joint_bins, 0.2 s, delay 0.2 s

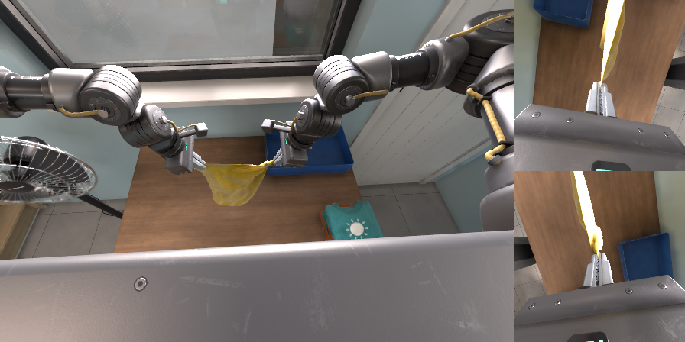R joints 89 26 -104 122 -60 -16 91, 432 -84 328, 11 31 -95, 99 0 11, 2. L joints 88 37 -103 125 -60 -14 83, 429 144 328, 10 -31 -94, -99 -1 -10, 2. Torso joints 937. Base. Camera 111 -3 855, 48 -3 -88, -6 -100 0

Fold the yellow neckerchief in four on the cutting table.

128 128 128 127 128 128 127 12 128 128 128 127 128 128 127 13 128 128 128 128
